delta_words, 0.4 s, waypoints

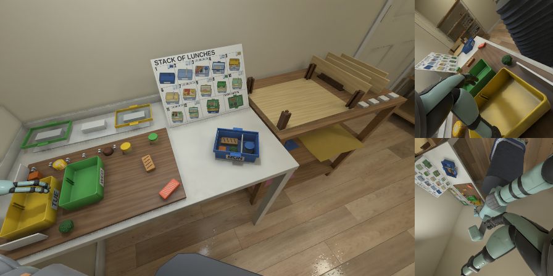R 457 -61 -126, -69 -41 59, -58 80 -12, 81, tips 13 -10 103, 18 89 104, 3 90 105. L -571 488 198, 0 100 0, -91 0 -41, 81, tips 13 28 92, 18 -107 92, 4 -107 93. Base. Head 16 42. Camera 569, -3 75 66, 100 3 0

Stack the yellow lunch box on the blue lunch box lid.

R right 0 tipaway 0 L right 1 down 14 tipaway 0t501500500i500500500m500500500 B500500500
